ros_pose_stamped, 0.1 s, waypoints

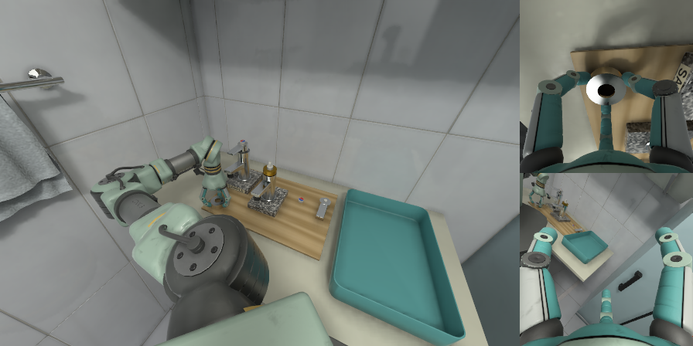R 301 -285 405, 34 94 -7, 94 -33 7, 142, tips 0 -82 147, 71 41 147, -71 41 147. L 57 686 29, -1 0 -100, 32 95 0, 52, tips 0 34 146, 29 -17 146, -29 -17 146. Base. Head 72 35. Camera 41 92 577, 25 77 -58, 95 -31 1
right_pose: {position: {x: 0.3009, y: -0.2849, z: 0.4053}, orientation: {x: -0.584, y: -0.441, z: -0.570, w: 0.374}}
right_gripper: {position: 0.1421}
right_thumb: {thumb_x: 0.0000, thumb_y: -0.0818, thumb_z: 0.1467}
right_index: {index_x: 0.0707, index_y: 0.0408, index_z: 0.1467}
right_middle: {middle_x: -0.0707, middle_y: 0.0408, middle_z: 0.1467}
left_pose: {position: {x: 0.0565, y: 0.6863, z: 0.0294}, orientation: {x: -0.163, y: -0.987, z: 0.001, w: 0.003}}
left_gripper: {position: 0.0515}
left_thumb: {thumb_x: 0.0000, thumb_y: 0.0335, thumb_z: 0.1465}
left_index: {index_x: 0.0295, index_y: -0.0167, index_z: 0.1461}
left_middle: {middle_x: -0.0291, middle_y: -0.0173, middle_z: 0.1464}
base: {forward: 0.0000, left: 0.0000, turn_left: 0.000}
head: {pan: 1.259, tilt: 0.615}

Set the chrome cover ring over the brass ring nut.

right_pose: {position: {x: 0.3012, y: -0.2854, z: 0.4048}, orientation: {x: -0.584, y: -0.440, z: -0.570, w: 0.375}}
left_pose: {position: {x: 0.0559, y: 0.6858, z: 0.0300}, orientation: {x: -0.164, y: -0.987, z: -0.002, w: -0.003}}
left_gripper: {position: 0.0358}
left_thumb: {thumb_x: 0.0000, thumb_y: 0.0084, thumb_z: 0.1367}
left_index: {index_x: 0.0009, index_y: 0.0001, index_z: 0.1314}
left_middle: {middle_x: 0.0014, middle_y: 0.0007, middle_z: 0.1308}
base: {forward: -0.0001, left: -0.0003, turn_left: -0.001}
head: {pan: 1.255, tilt: 0.615}
